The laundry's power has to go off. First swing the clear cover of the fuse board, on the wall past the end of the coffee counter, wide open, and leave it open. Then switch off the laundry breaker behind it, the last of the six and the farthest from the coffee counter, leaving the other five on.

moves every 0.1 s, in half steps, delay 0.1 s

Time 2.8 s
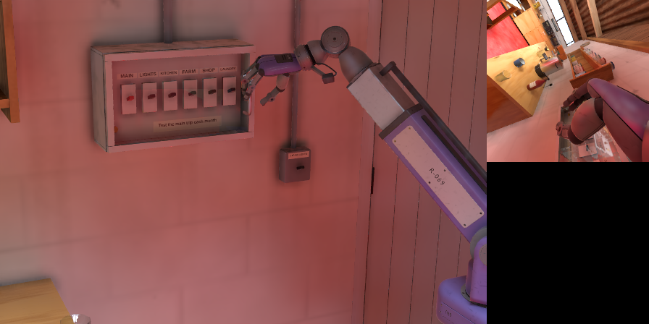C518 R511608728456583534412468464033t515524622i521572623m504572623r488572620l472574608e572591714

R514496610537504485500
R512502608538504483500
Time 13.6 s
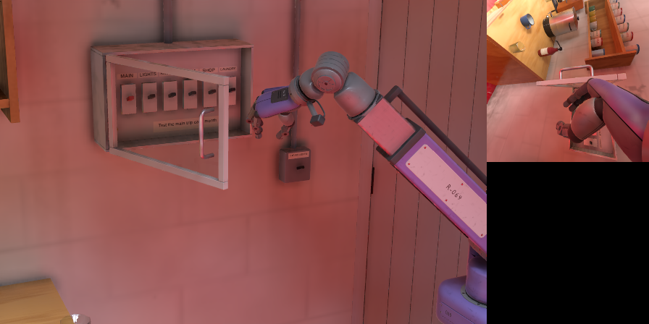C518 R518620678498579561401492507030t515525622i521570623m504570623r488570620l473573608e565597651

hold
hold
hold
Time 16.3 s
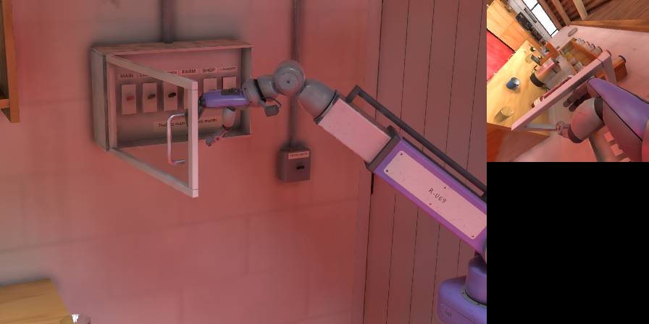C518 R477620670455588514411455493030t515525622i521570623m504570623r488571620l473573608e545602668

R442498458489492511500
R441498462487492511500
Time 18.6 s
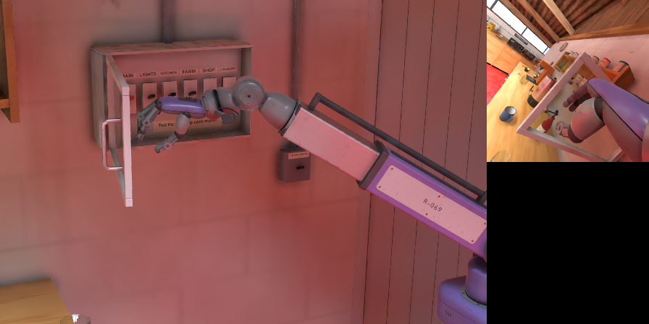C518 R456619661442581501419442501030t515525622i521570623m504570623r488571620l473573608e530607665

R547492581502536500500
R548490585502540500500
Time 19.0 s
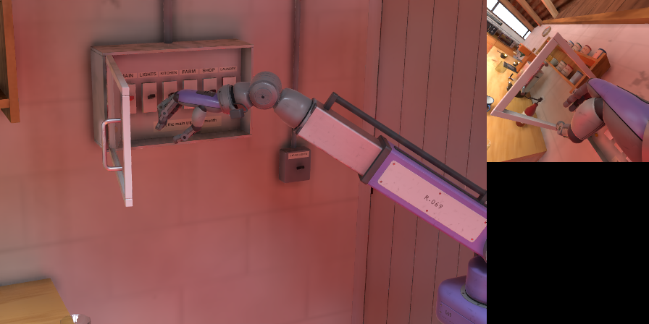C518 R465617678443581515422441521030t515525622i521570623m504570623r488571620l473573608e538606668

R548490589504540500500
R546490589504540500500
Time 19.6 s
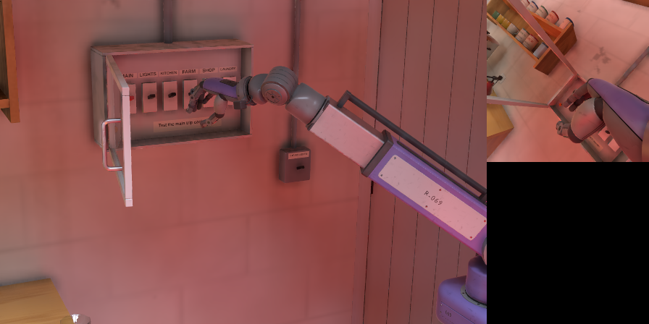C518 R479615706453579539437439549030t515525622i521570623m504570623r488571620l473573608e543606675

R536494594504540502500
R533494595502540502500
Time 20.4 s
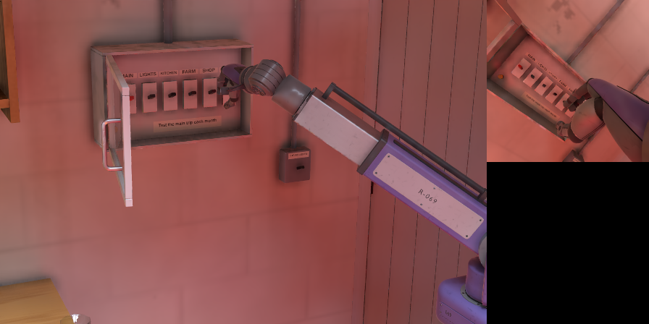C518 R493613746479577560473437573030t515525622i521570623m504570623r488571620l473573608e534605694

R523494599504540500500
R520494590504536500500
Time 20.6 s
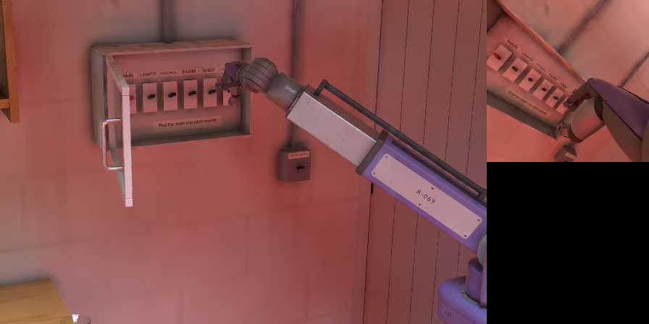C518 R496612756487577563484436575030t515525622i521570623m504570623r488571620l473573608e530604701

R517496578502530500500
R513498555502522500500
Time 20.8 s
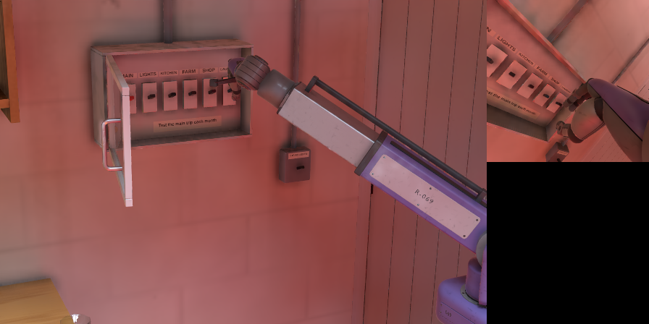C518 R498612766495576565493435576030t515525622i521570623m504570623r488571620l473573608e526604707

R509498535502516500500
R505498516
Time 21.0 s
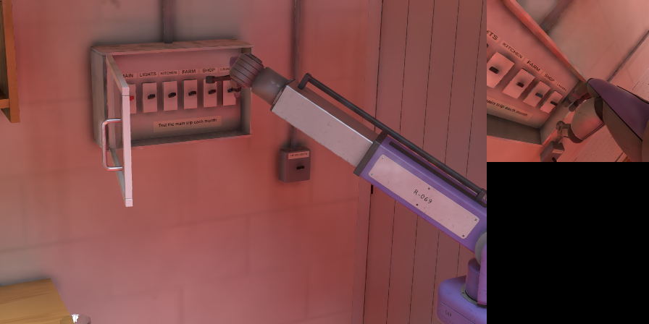C518 R499612771499576565499435576030t515525622i521570623m504570623r488571620l473573608e524604710

hold
hold
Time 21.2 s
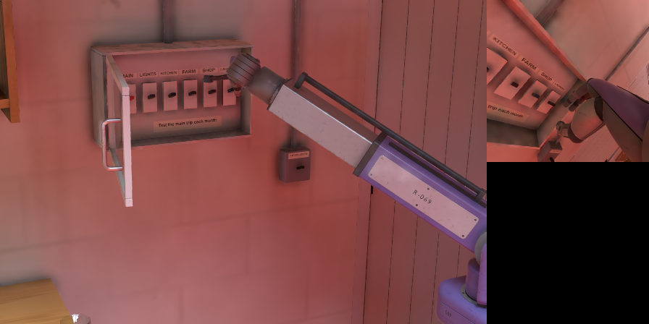C518 R499612772501576565500435576030t515525622i521570623m504570623r488571620l473573608e524604711

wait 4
R500500498
hold
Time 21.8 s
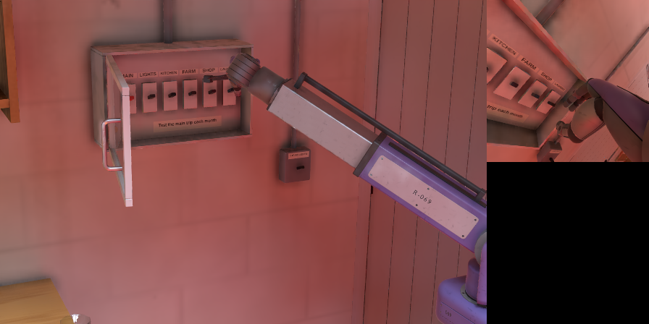C518 R499612772501576565500435576030t515525622i521570623m504570623r488571620l473573608e523604711

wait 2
Rt504502500i501504500m500501501
Rt527513498i502523499m500513503r500505500l499501500
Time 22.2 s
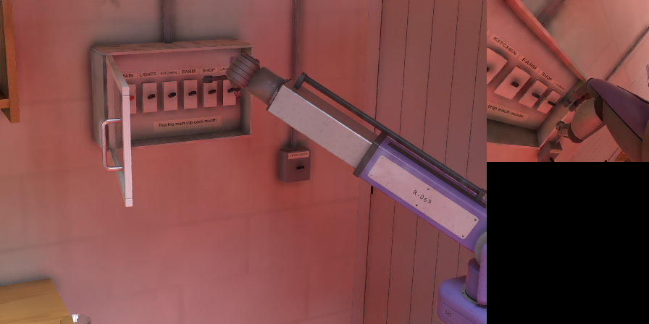C518 R499612772501576565500435576030t515525622i521570623m504570623r488571620l473573608e523604711

Rt546533487i504549488m500540500r499519501l496511498
Rt546551471i505558475m500565484r497548491l491528491
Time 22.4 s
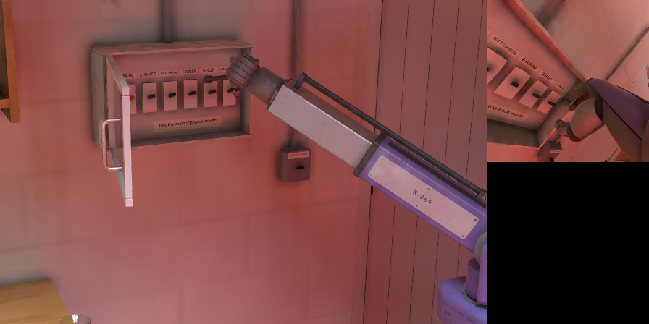C518 R499612772501576565500435576035t532531622i522584623m504578625r488573620l472573608e523604711

Rt522559459i504545472m501561475r496559478l490537482
Rt493551462m501536478r496547475l492534476
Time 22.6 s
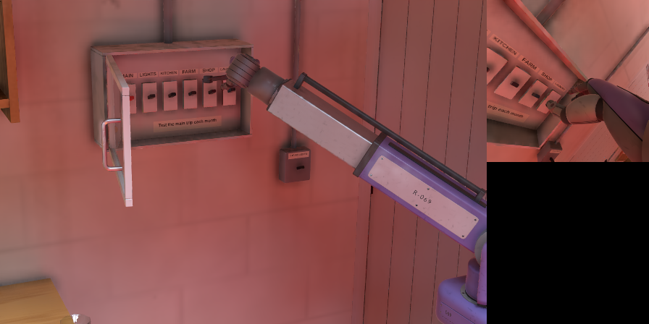C518 R499612772501576565500435576045t567564604i525625607m504623618r486604618l467592603e523604711

R502498498t485530477m501514488
Rt493510492i499499501m500502497
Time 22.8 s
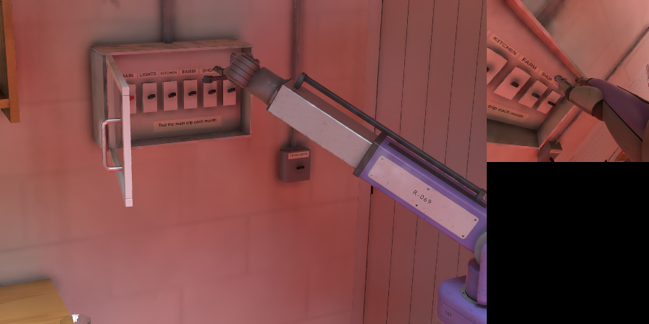C518 R499612772501576565500435576029t564597579i527638595m504645603r483635600l461615588e523604711

Rt498495504i494478518m499482513r500495504l500501498
Rt495480511i490448528m499438522r502460522l501483514
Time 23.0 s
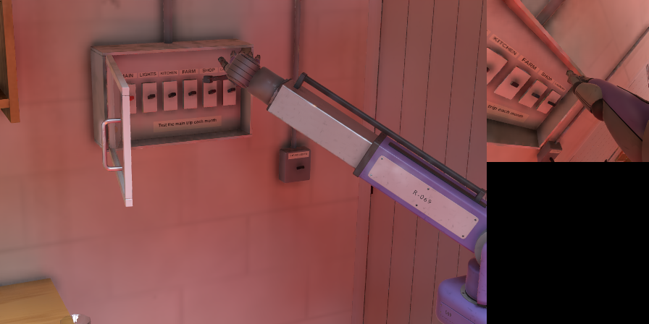C518 R499612772501576565500435576024t558602575i526637596m505645602r483639596l461619583e523604710

Rt484466512i493425521m500408502r505415510l508447519
Rt472456503i497435507m502415474r507408482l516424499
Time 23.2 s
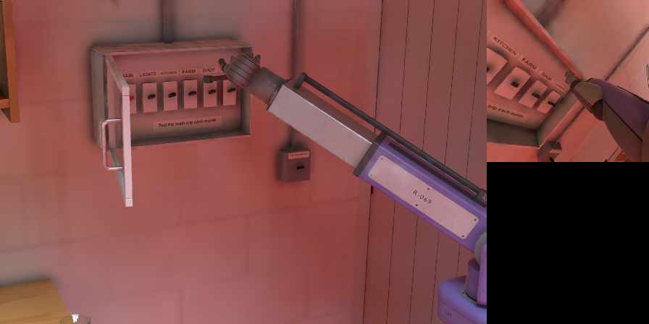C518 R499612772501576565500435576000t554590584i518604618m503606622r484615613l461609592e523604710

Rt472462496m504450465r507435462l516434478
Rt481476494i500486498r504473469l516467473
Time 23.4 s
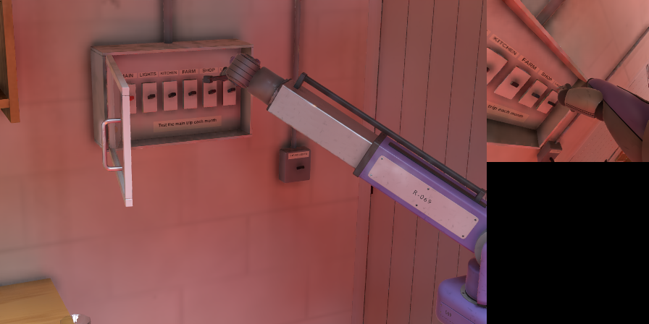C518 R499612772501576565500435576000t537563586i517559622m505546603r489547602l466551597e523604710

Rt491490495i500496499m501495490l508491485
Rr501498494l502496493
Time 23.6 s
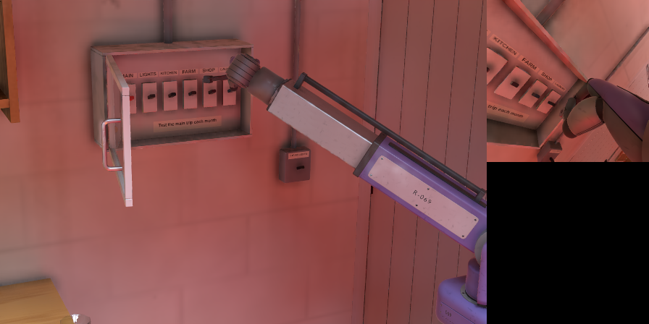C518 R499612772501576565500435576000t525548582i517553620m506538589r491533582l479534578e523604710

R501498506t498498499l501499497
R500496518t497498499i500498499l501499496
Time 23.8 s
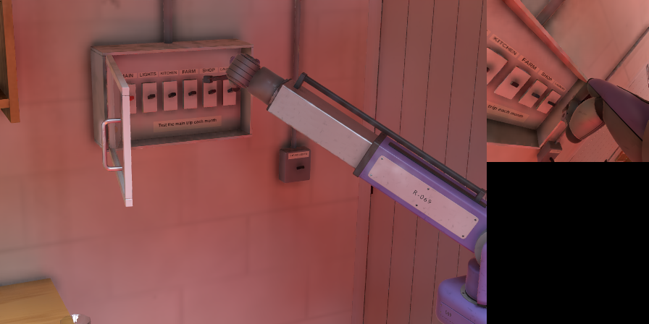C518 R499612772501576565500435576000t523547580i517552620m507537587r491532579l480533574e523604711

R497494536l501500497
R493492556500500502500i500498499
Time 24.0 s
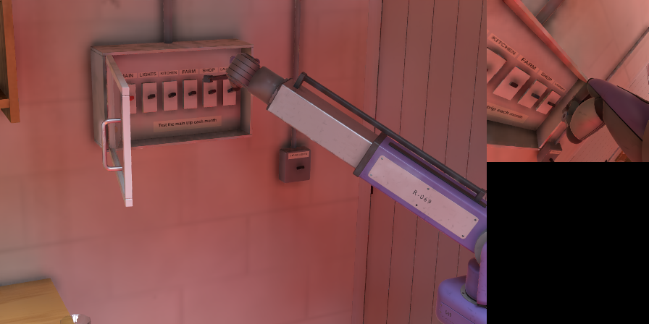C518 R499612775501576565500435576000t522546580i518551619m507537587r492532578l480532572e523604714

R492496568i500499500
R492506566
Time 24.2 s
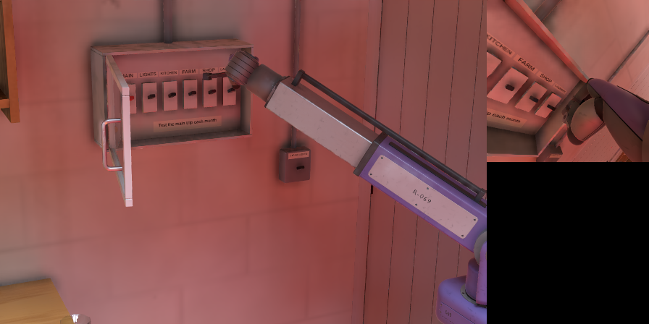C518 R498611781500576565501435576000t522545580i518550619m506537586r492532578l481532571e522603720

R495512556
R496516540
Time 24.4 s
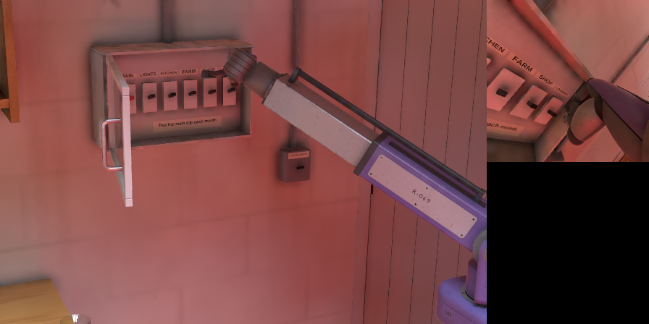C518 R497612788500576565501435576000t522545580i518549619m506537586r492532578l481532571e521604725

R500520526
R499526514
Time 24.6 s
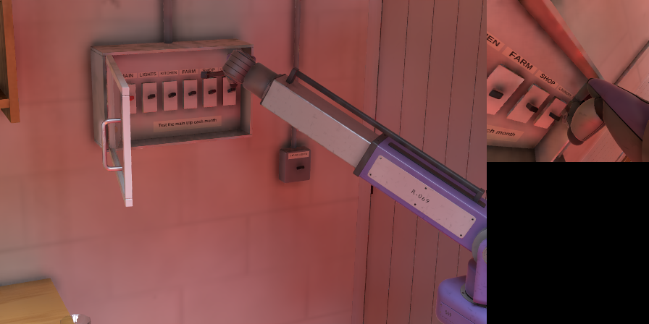C518 R497614792500576565501435576000t522545580i518549619m506537586r492532578l481532571e520606728

R501528506
R502526500
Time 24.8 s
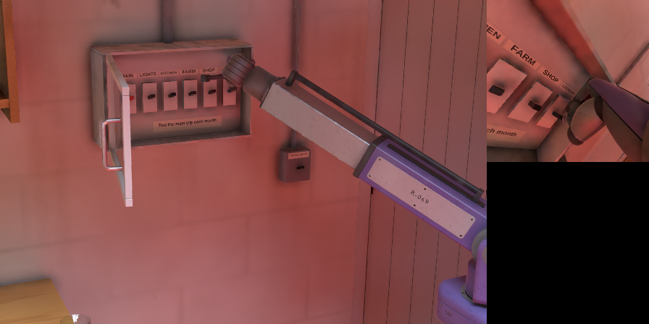C518 R497617793500576565501435576000t522545580i518551620m506537586r492532578l481532571e520608729

R502534500
R500538502
